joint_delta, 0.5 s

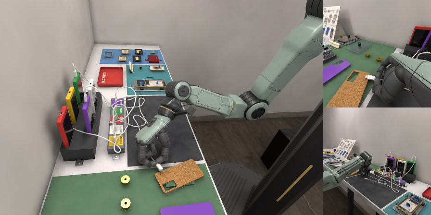R joints -51 13 99 33 -77 4, 310 529 6, -46 27 -84, 49 87 0, 0, tips 23 47 128, 26 61 130, 8 54 76, -14 52 68. Torso joints 623. Base. Camera 107 832 532, 44 -66 -61, -79 -61 9

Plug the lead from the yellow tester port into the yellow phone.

R531520576500427464500t500507497i500494496m500500500r500499500 B500500500
